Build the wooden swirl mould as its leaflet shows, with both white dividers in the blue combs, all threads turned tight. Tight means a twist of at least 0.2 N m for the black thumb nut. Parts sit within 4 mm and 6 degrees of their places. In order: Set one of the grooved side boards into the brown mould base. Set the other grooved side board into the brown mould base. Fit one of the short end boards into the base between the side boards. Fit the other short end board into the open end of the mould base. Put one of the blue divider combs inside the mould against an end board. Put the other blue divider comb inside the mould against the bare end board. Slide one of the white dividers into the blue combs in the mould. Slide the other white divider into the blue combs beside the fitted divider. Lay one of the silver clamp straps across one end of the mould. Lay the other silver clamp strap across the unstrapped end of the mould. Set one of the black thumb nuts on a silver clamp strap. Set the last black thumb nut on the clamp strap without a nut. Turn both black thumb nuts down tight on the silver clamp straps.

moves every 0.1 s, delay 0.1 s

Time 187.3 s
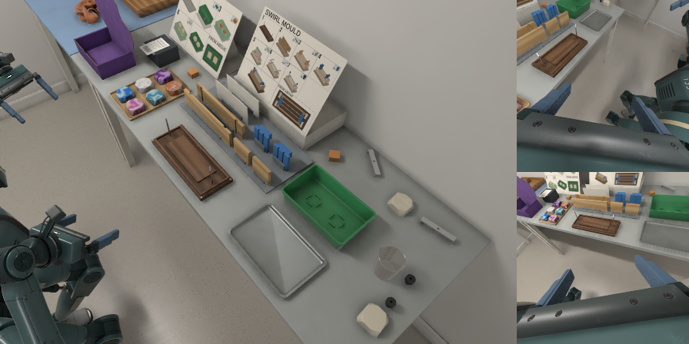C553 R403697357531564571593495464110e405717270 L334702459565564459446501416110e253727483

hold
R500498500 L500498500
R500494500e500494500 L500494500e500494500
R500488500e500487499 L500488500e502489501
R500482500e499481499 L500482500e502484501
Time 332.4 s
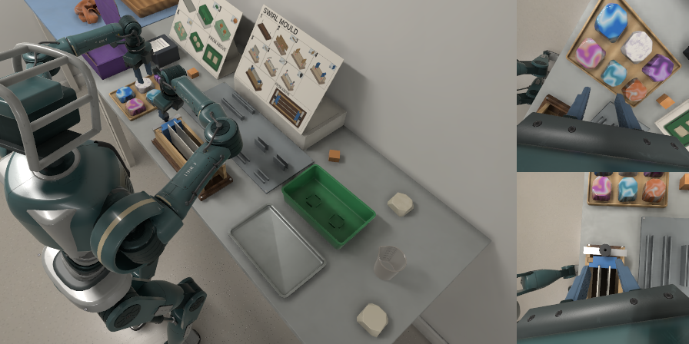C553 R424729484470592526549492587045e480677407 L391737541502600500543499590045e331684495

R516499478503469494500
R515500479503469495500
R515500480504469494500 L503499495
R515500480504469494500 L507497488
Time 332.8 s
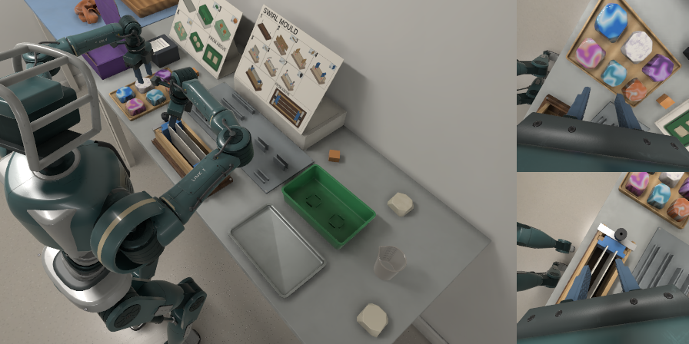C553 R431729475469594516504484599045e487679402 L392737540502600500543499590045e331684495

R514499480503469494500 L512494477
R514499481503469494500 L517492468
R514500482503469494500 L521491460500499500500
R514500482503469494500 L523491456
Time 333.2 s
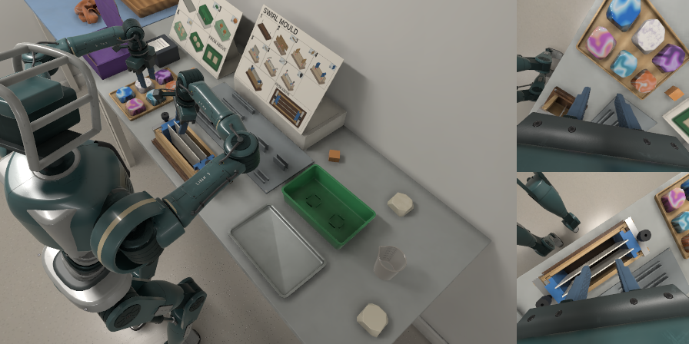C553 R437729467472596507459482589045e490680399 L399734527502600500542499591045e330684495

R514499482503469494500e506496493 L524490454e508493502
R515499483504469494500e507495492 L524490454
R515499482504469494500 L524490454
R515500482503469494500 L524492456
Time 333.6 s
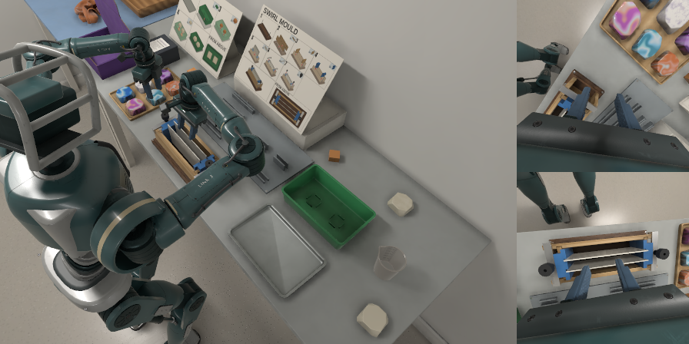C553 R443728459479598500422483560045e493679395 L409730507502600500542499591045e334681496

R515499482503469494500 L521502462500499500500
R516499482503469494500 L516513470
R517499481503469494500 L509517482
R518499480503469494500 L504515493499500500500
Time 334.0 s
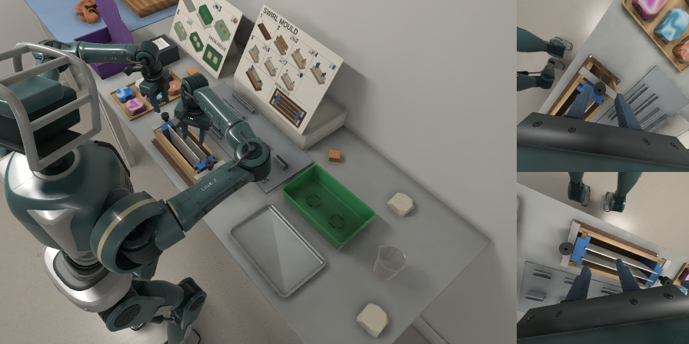C553 R450728451489599497402490518045e497678391 L416733494502600500541499591045e340682497

R519498478504469494500
R520500478504470494500 L500503501
R519509479503473495500
R516518482502478496500
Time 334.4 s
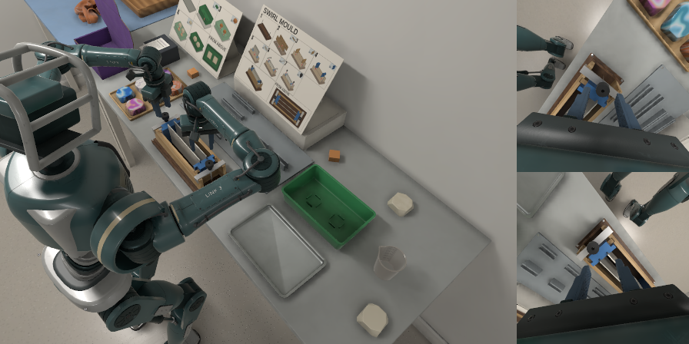C553 R458729441498600499404498474045e503678382 L416736494502600500541500591045e340683497

R510520489501487497500
R504516496500495499500
R500509499
hold
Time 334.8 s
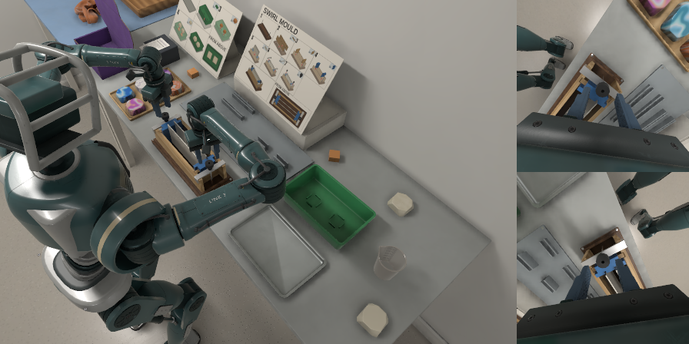C553 R461736438501600500408500462045e505682379 L416736494502600500541500591045e340683497

R500501500
hold
hold
R500503500 L500503500
R500507500 L500507499
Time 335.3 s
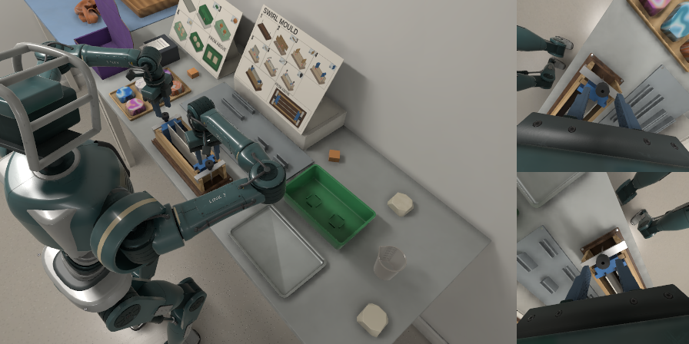C553 R461736438501600500407500462045e505682379 L416736494502600500541500591045e340683497

R500512500e500500500 L500512499
R500514500500501499500e499502502 L501514499500501500500
R500512500 L501513500
R499509500 L500509500
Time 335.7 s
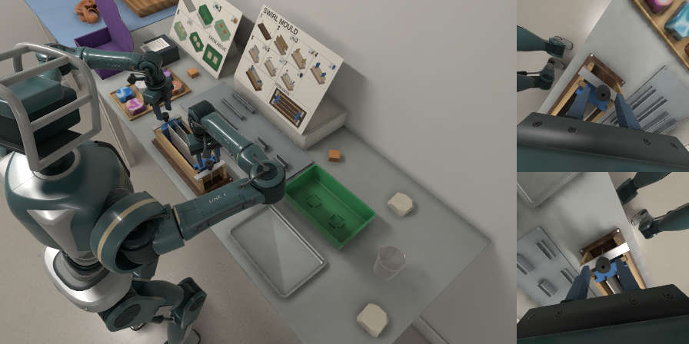C553 R461741438501600500407501463045e505683379 L416741494501600500542500591045e341685497

R500505500 L500505500
hold
hold
hold
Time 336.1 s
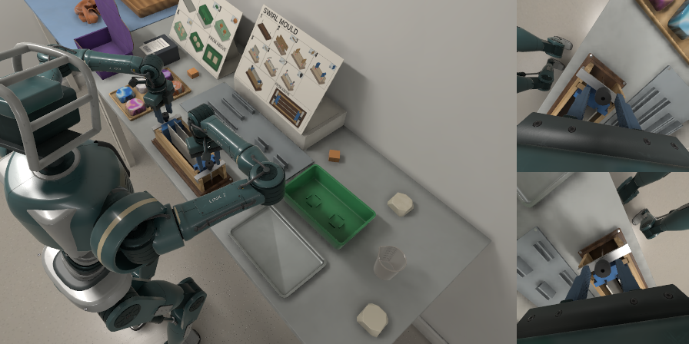C553 R461743438501600500407501463045e505684379 L416743494501600500542500591045e341686497

R500500500500500500460 L500500500500500500460
R500500500500500500460 L500500500500500500460
R500500500500500500460 L500500500500500500460
R500500500500500500465 L500500500500500500464
hold
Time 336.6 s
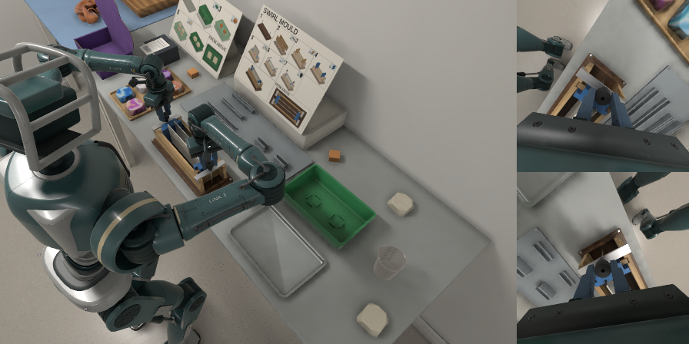C553 R461743438501600500407501463027e505684379 L416743494501600500542500591027e341686497

hold
R500500500500507500500 L500500500500508500500
R500500500500521500500 L500500500500522500500
R500500500500537500500 L500500500500536500500e501498500
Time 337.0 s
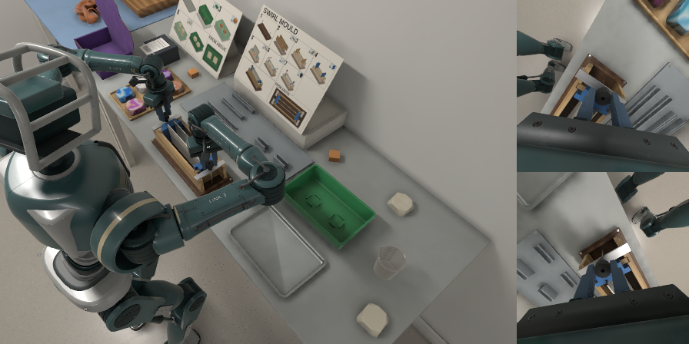C553 R461743438501600500403501476027e505684379 L416743494501600500555499584027e341686497

R500500500500548500500 L500500500500547500500
R500500500500553500500 L500500500500553500500
R500500500500556500500 L500500500500556500500
R500500500501556500500 L500500500500556500500
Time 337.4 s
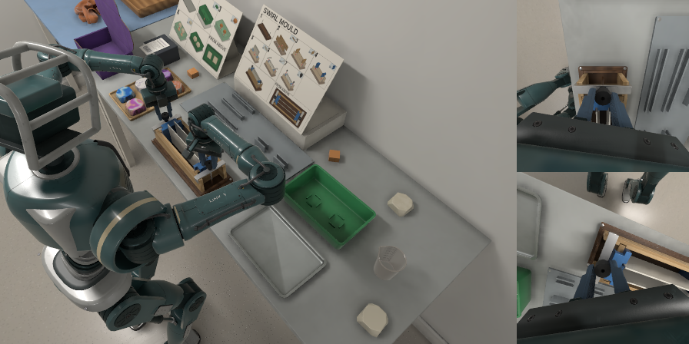C553 R461743438501600500413501549027e505684379 L416743494501600499597499524027e341686497

R500499500501556500500e500501499 L500499500500556500500e500497500
R500499500500556500500e499496501 L500499500501556500500
R500499500500556500500 L500499500501556500500
R500499500500556500500 L500499500500556500500
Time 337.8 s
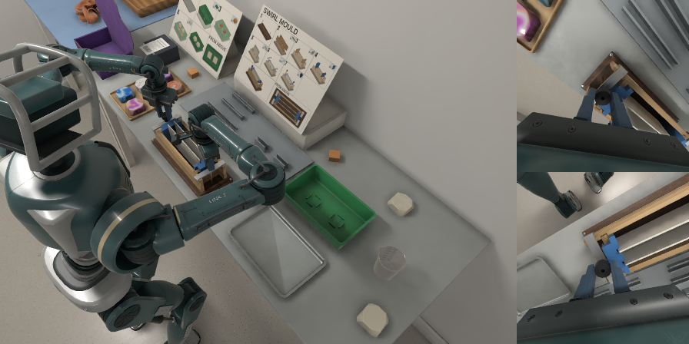C553 R461743438501600500478501597027e505684379 L416743494501600500583499445027e341686497

R500499500500556500500 L501499500500556500500
R500499500500556500500 L501499500500556500500e501496500
R500499500501556500500 L501499500500556500500
R500499500501556500500 L501499500500556500500
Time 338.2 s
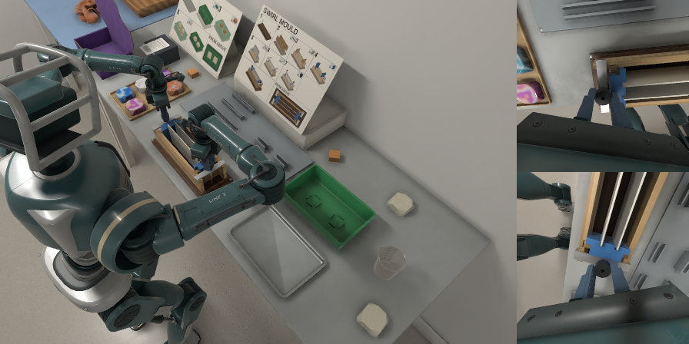C553 R461743438501600500557499582027e505683379 L416743494501600500515499401027e341685497

R500499500500556500500 L501499500500556500500
R500499500500555500500e499495501 L501499499500556500500
R500499500500556500500 L501499499500556500500
R500499500500556500500 L501499499500556500500
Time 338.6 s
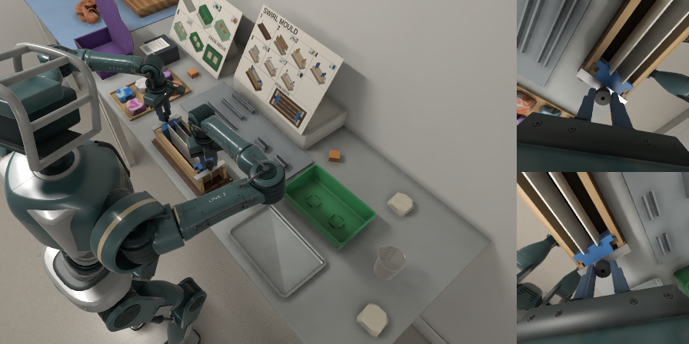C553 R461743438501600500599499514027e505682379 L416743494501600500438500422027e341686497

R500499500500556500500 L501499499500556500500e500497500
R500499500500556500500 L501499499500556500500
R500499500500556500500 L501499499500556500500
R500499500500556500500 L500499499500556500500
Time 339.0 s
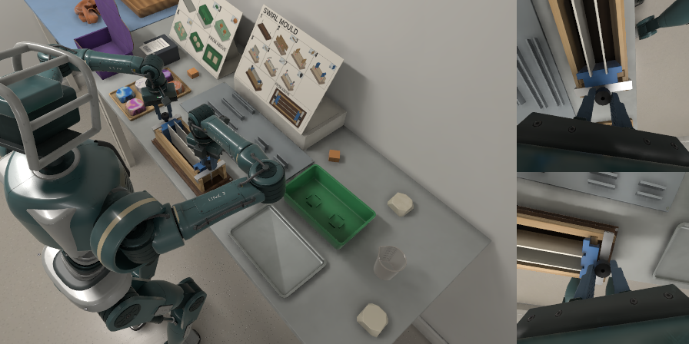C553 R461743438501600500577499437027e505682379 L416743494501600500400501493027e341686497

R500499500500556500500 L500499499500556500500
R500499500500556500500 L500499499500556500500
R500499500500556500500 L500499499500556500500e500499500
R500499500500552500500 L500499499500552500500
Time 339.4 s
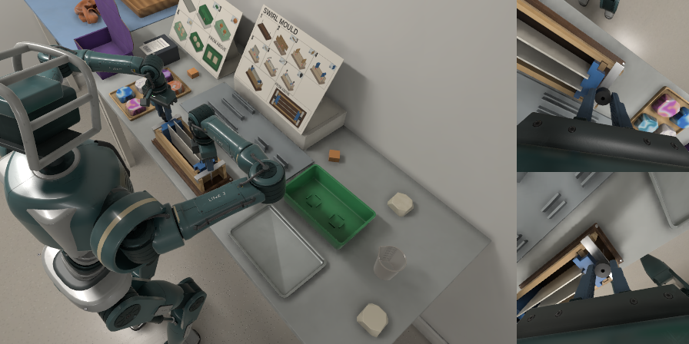C553 R461743438501600500506500400027e505682379 L416743494501600500427501568027e341686497

R500499500500544500500 L500499499500544500500
R500499500500530500500e499496501 L500499499500530500500
R500499500500514500500 L500499499500514500500
hold
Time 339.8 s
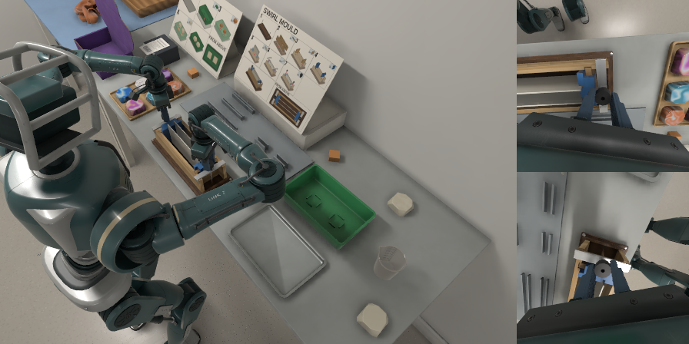C553 R461743438501600500461500408027e505681379 L416743494501600500465501594027e341686497

hold
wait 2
R500499500500500500510 L500499499500500500510
R500499500500500500508 L500499499500500500508
hold
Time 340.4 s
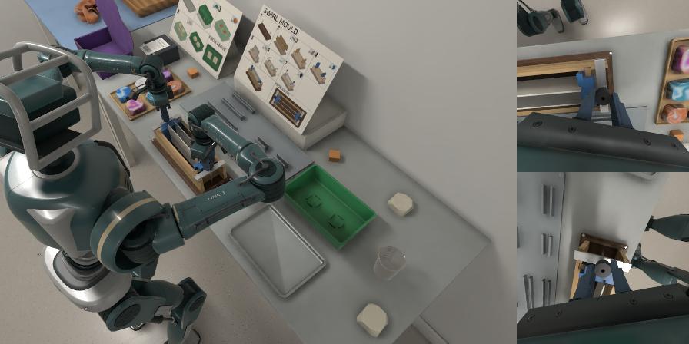C553 R461743438501600500460500408035e505681379 L417743494502600500465501594035e341686497

hold
R500500500500492500500 L500500501500492500500
R500500500500478500500 L500500501500478500500
R500500500500463500500e500501500 L499500500500463500500e500497500
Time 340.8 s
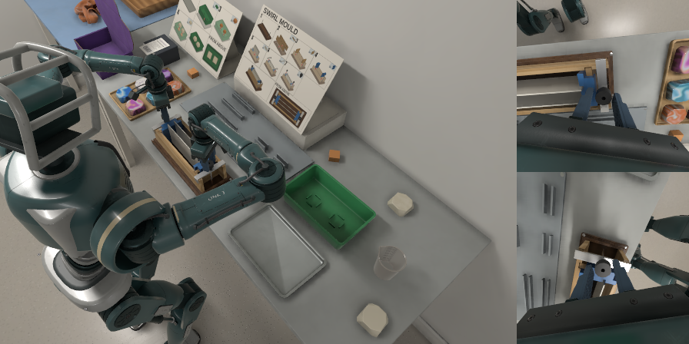C553 R461743438501600500469500405035e505681379 L417743494502600500457501590035e341686497

R500500500500452500500 L500500500499452500500
R500500500500446500500 L500500500499446500500
R500500500500444500500 L500500500500444500500
R500500500500444500500 L500500500500444500500
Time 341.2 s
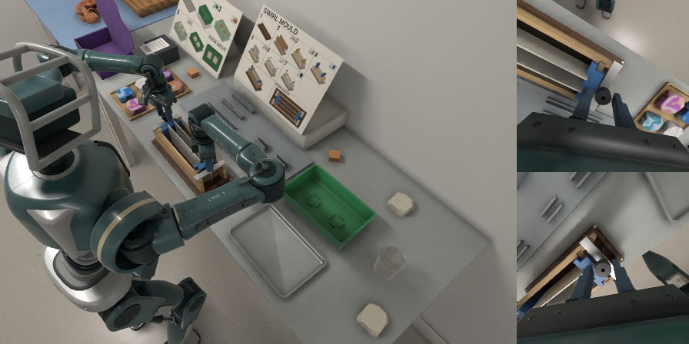C553 R461743439501600500539499408035e505682379 L416743494501600500408501540035e341686497

R500500500500444500500 L500500500500444500500e500498501
R500500500500444500500 L500500500500444500500
R500500500500444500500 L500500500500444500500
R500500500500445500500 L500501500500445500500
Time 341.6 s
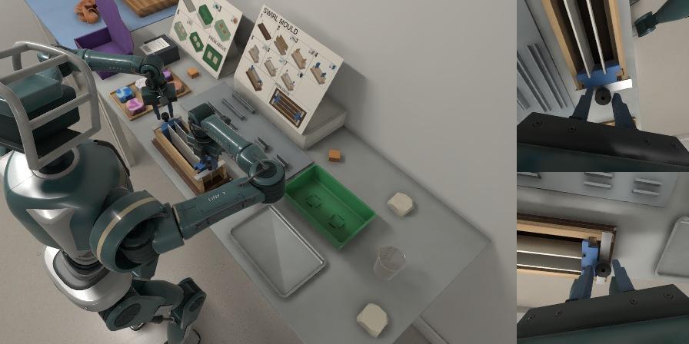C553 R461743439501600500594499466035e505682379 L416743494501600500408501460035e341686497

R500500500500444500500e500502500 L500500500500444500500e500497500
R500500500500444500500 L500499500500444500500
R500500500500444500500 L500499500500444500500
R500500500500445500500 L500500500500444500500
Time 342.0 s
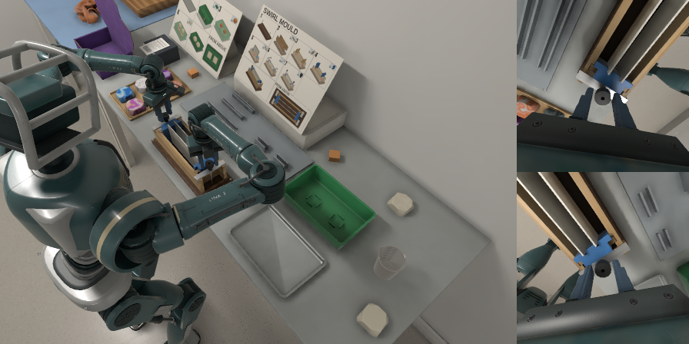C553 R461743439501600500589499546035e505683379 L416742494501600500468500405035e341686497

R500500500500444500500 L500500500500444500500
R500500500500444500500e500501499 L500500500500445500500e500498500
R500500500500444500500 L500500500500444500500
R500500500500444500500 L500500500500444500500
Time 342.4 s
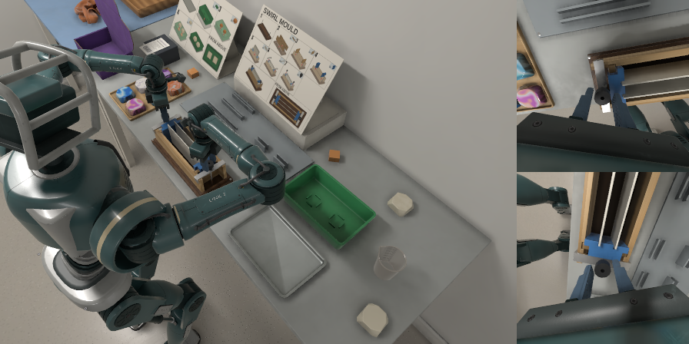C553 R461743439501600500526500597035e505684379 L416743494501600500548499412035e341686497

R500499500500444500500e500497500 L500500500500444500500
R500500499500444500500 L500501500500444500500
R500500500500444500500 L500500500500444500500
R500501500500444500500 L500500500500444500500
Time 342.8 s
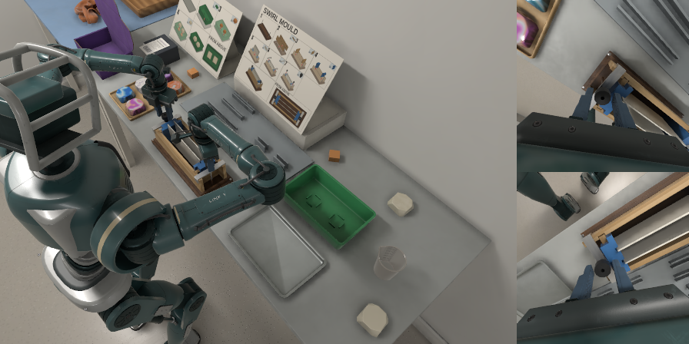C553 R461743438501600500446500584035e505684379 L416743494501600500597499476035e341686497

R500500500500444500500 L500500500500444500500
R500500500500445500500e500502500 L500500500500444500500e500497500
R500500500500445499500 L500500500500445500500
R500500500500448499500 L500499500500449500500
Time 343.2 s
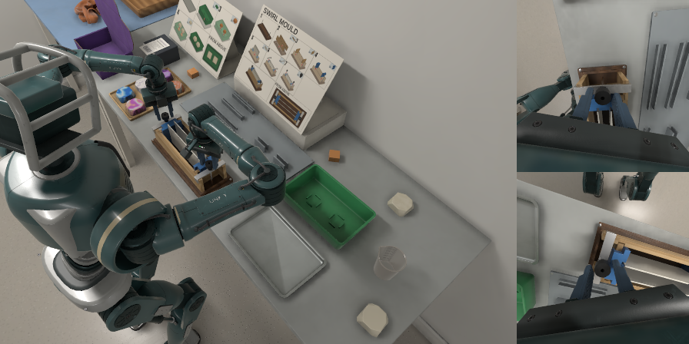C553 R461743439501600500402501518035e505684379 L416743494501600500583499555035e341685497

R500500500499456500500 L500500499500457500500
R500500500499470500500 L500500500500470500500
R500500500500487500500 L500500500500486500500
hold
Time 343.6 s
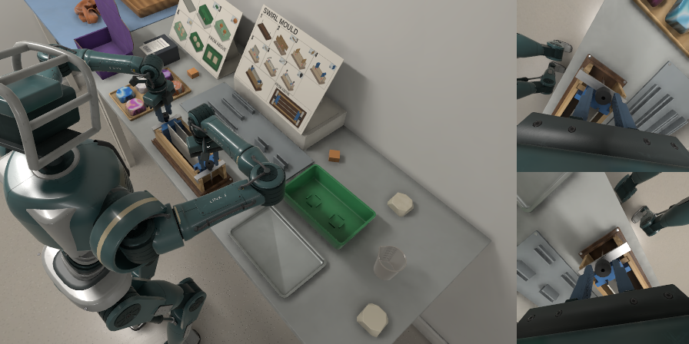C553 R461743438501600500407501463035e505685379 L416743494501600500542500591035e341686497

R500500500500500500500
R500500500500500500465 L500500500500500500465
hold
hold
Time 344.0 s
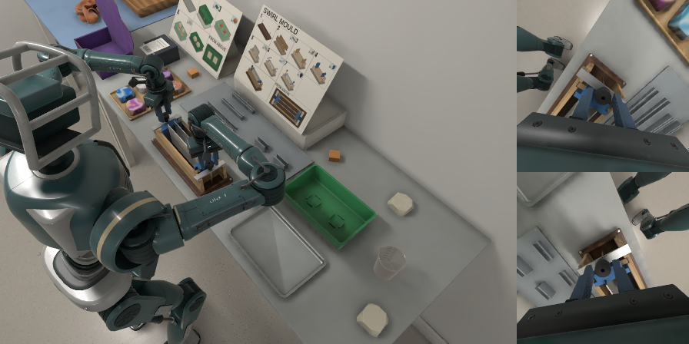C553 R461743438501600500407501463028e505685379 L416743494501600500541500591031e341686497

hold
hold
hold
R500500500500508500500 L500500500500508500500
R500500500500522500500 L500500500500522500500
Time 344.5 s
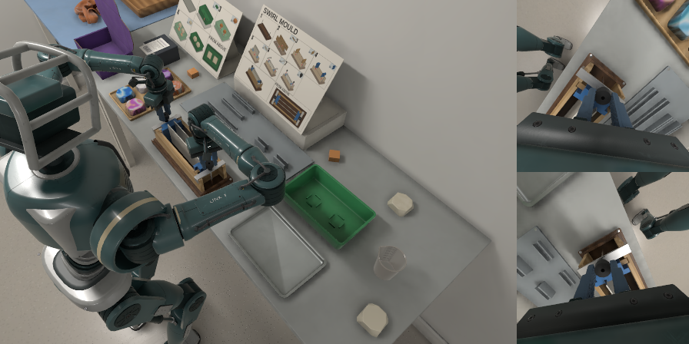C553 R461743438501600500407501464027e505685379 L416743494501600500542499591027e341686497

R500500500500537500500e499497501 L500500500500537500500
R500500500500548500500 L500500500500548500500e500498500
R500500500500553500500 L500500500500554500500
R500500500500555500500 L500500500500556500500
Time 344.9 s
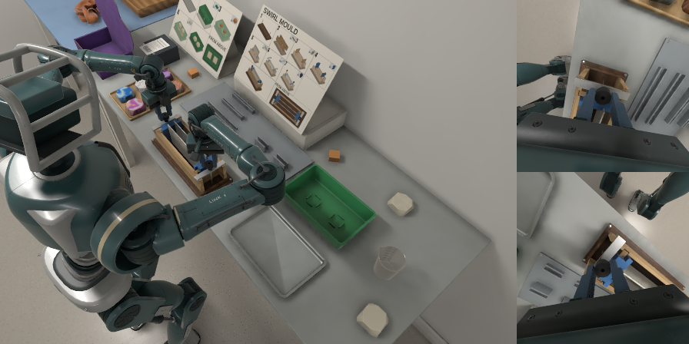C553 R461743438501600500402501521027e505683379 L416743494501600500585499552027e341685497

R500500500500556500500 L500500500500556500500
R500500500500556500500 L500500500500555500500
R500500500500556500500e500502500 L500500500500555500500e501498500
R500500500500556500500 L500500500500556500500
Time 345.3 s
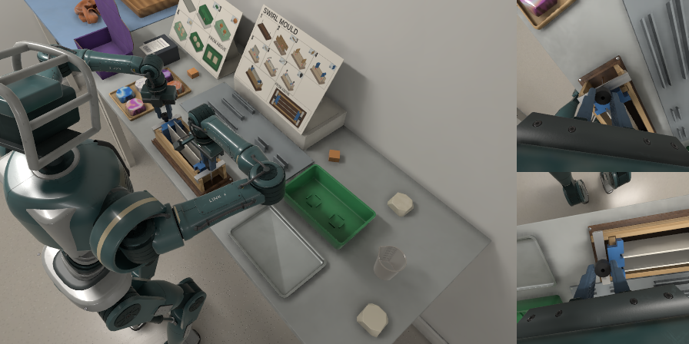C553 R461743438501600500449501586027e505684379 L416743494501600499596499473027e341686497

R500499500500556500500e499497501 L500500500500556500500
R500499500500556500500 L501500500500556500500e501500500
R500499500500556500500 L501500500500556500500
R500499500500556500500 L501500500500556500500
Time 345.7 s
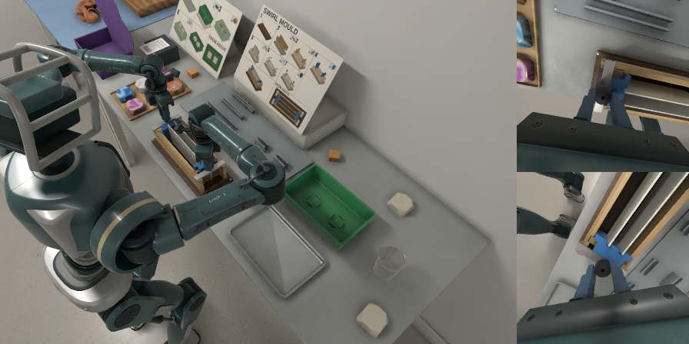C553 R461743438501600500529500596027e505683379 L416743494501600499545499411027e341686497

R500499500500556500500 L501500500500556500500
R500499500500556500500 L501500500500556499500
R500499500500556500500 L501500499500556499500e500499499
R500499500500556500500 L501500499500556500500
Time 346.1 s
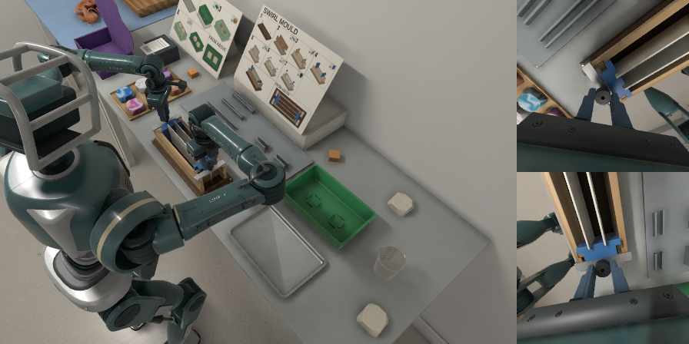C553 R461743438501600500590499543027e505683379 L416743494501600499465500406027e341686497

R500499500500556500500e499495501 L501500499500556500500
R500499500500556500500 L501500499500556499500
R500499501500556500500 L501500499500556499500e499499500
R500499500500556500500 L501500499500557500500
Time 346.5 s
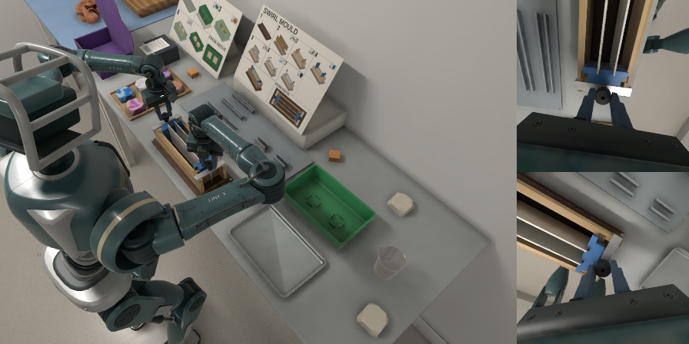C553 R461743438501600500593499463027e505682379 L416743494501600500407501463027e341686497

R500499500500555500500 L501500499500556500500
R500499500500556500500 L500500499500556500500
R500499500500556500500 L500500499500556500500
R500499500500556500500 L500499499500556500500
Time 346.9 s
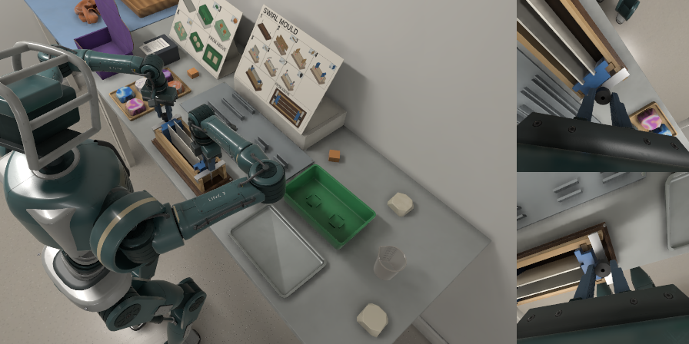C553 R461743438501600500535500406027e505682379 L416743494501600500410501543027e341686497

R500499500500552500500e499496501 L500499499500552500500e500497500
R500499500500544500500 L500499499500544500500
R500499500500530500500 L500499499500530500500
R500499500500514500500 L500499499500514500500
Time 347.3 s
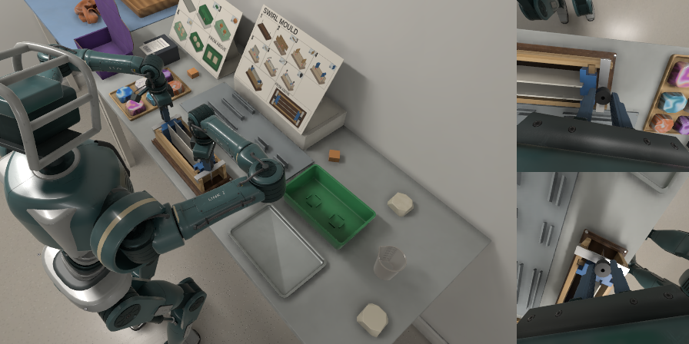C553 R461743438501600500467500406027e505681379 L416743494501600500459501591027e341686497

hold
hold
hold
hold
R500499500500500500510 L500499499500500500510
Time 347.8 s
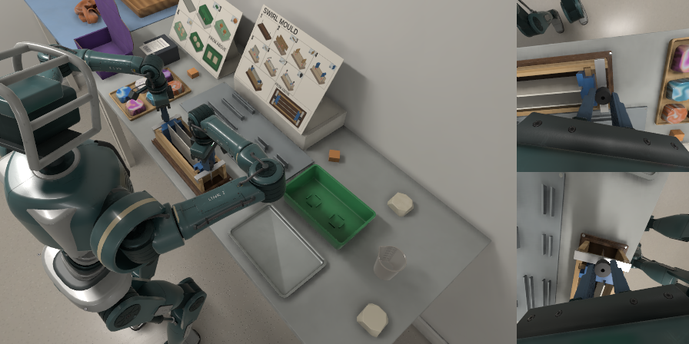C553 R461743438501600500460500408027e505681379 L416743494501600500465500594027e341686497

R500499500500500500508 L500499499500500500508
hold
hold
R500500500500492500500 L500501501500492500500
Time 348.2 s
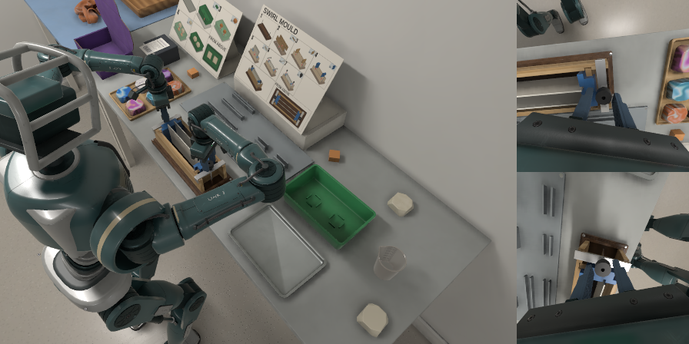C553 R461743438501600500460500408035e505681379 L416743494501600500466501594035e341686497

R500500500500478500500 L500500500500478500500
R500500500500463500500 L500500500500463500500
R500500500500452500500 L500500500500452500500
R500500500500447500500e500502500 L500500500500446500500e500498500
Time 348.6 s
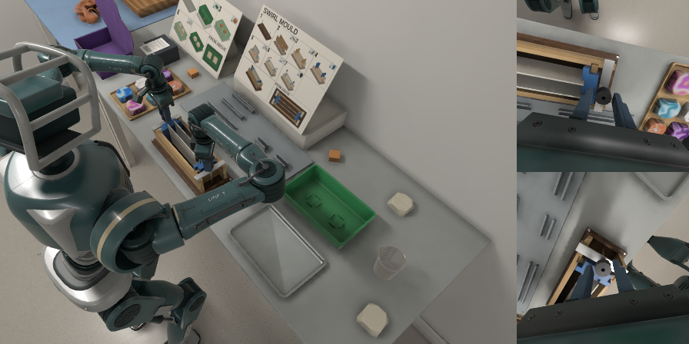C553 R461743439501600500509500400035e505682379 L416743494501600500425501566035e341686497

R500500500500445500500 L500500500500445500500
R500500500500444500500 L500500500500445500500
R500500500500444500500 L500500500500444500500
R500501500500444500500 L500500500500444500500e499499500
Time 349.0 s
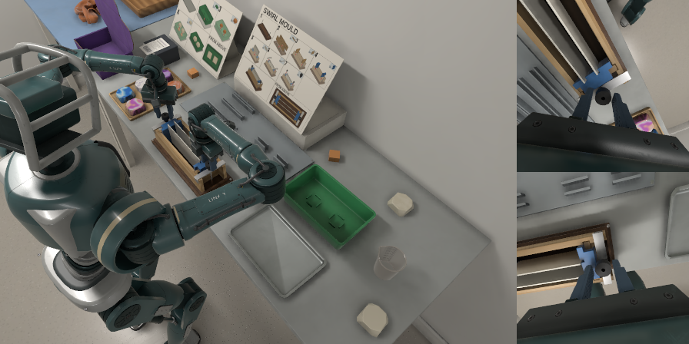C553 R461743439501600500579499439035e505683379 L416743494501600500400501490035e341686497

R500500500500444500500 L500500500500444499500
R500500500500444500500 L500500500500444499500
R500500500500445500500e500502500 L499500500500444500500e499499500
R500500500500444500500 L500500500500444500500
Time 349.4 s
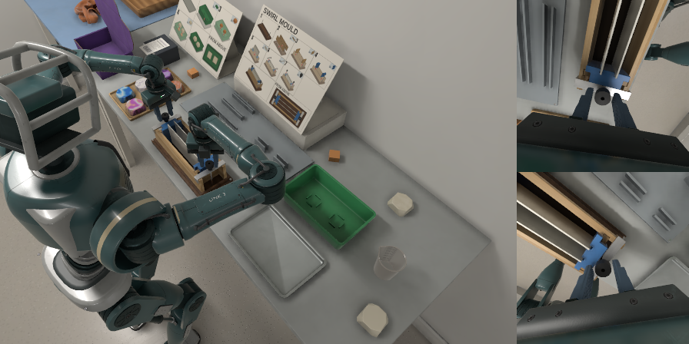C553 R461743439501600500599499517035e505683379 L416743494501600500440501420035e341686497

R500500500500444500500 L500500500500445500500
R500500500500444500500 L500500500500444500500
R500500500500444500500e500498499 L500500501500444500500e500497501
R500500500500445500500 L500500500500444500500
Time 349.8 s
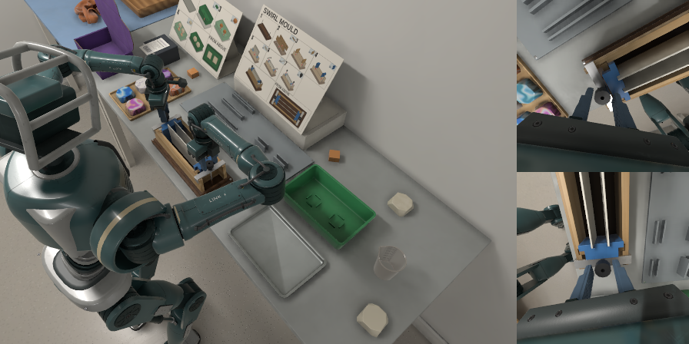C553 R461743439501600500554500584035e505683379 L416743494501600500519500402035e341686497

R500500500500445500500 L500500500500444500500
R500499500500444500500 L500500500500444500500
R500500500500444500500 L500500500500444500500
R500500500500444500500 L500500500500445500500e500499500
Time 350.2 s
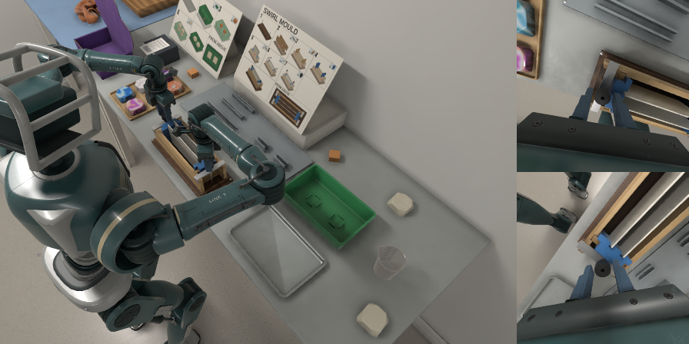C553 R461743439501600500475500597035e505684379 L416743494501600500585499447035e341686497

R500500500500444500500 L500500500500444500500
R500500500500444500500 L500500500500444500500
R500501500500444500500 L500500500500444500500
R500500500500444500500e500501499 L500500500500444500500e500497500
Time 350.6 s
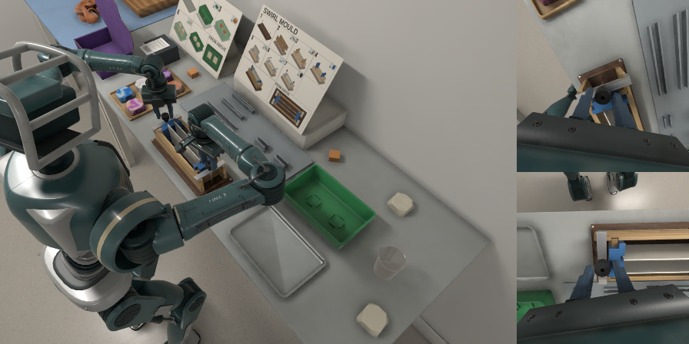C553 R461743439501600500412501547035e505684379 L416743494501600500596499527035e341686497

R500500499500444500500 L500500500500444500500
R500500499500449500500 L500499500500449500500
R500500500500457500500 L500500500500457500500
R500500501500470499500 L500501500500470500500
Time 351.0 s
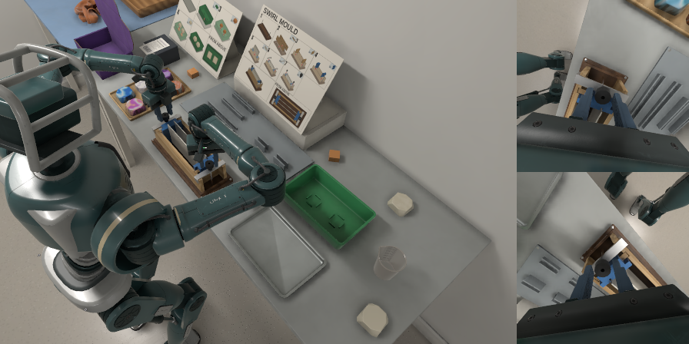C553 R461743438501600500403501475035e505685379 L416743494501600500553500585035e341685497

R500500501500486499500 L500500500500486500500
R500500500
hold
R500500500500500500465 L500500500500500500465
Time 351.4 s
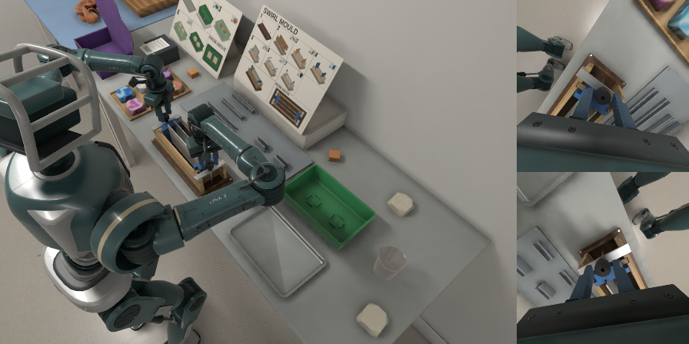C553 R461743438502600500407502463035e505685379 L416743494501600500542500591035e341686497

hold
hold
hold
R500500500500508501500 L500500500500508500500
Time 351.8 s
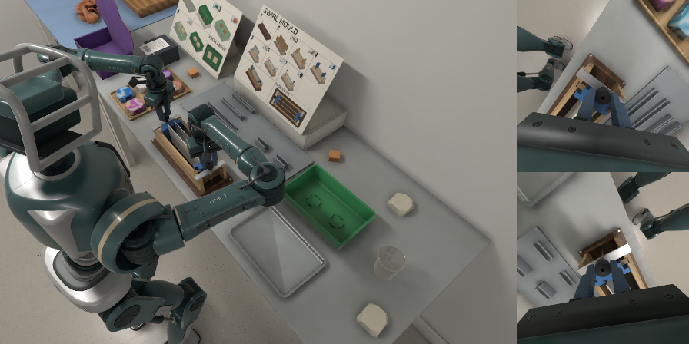C553 R461743439502600500407502463027e505685379 L416743494501600500542500591027e341686497

R500500500500522501500 L500500500500522500500
R500500500500537500500e500496500 L500500500500537500500
R500500500500548500500 L500500500500548500500
R500500500500553500500 L500500500500554500500
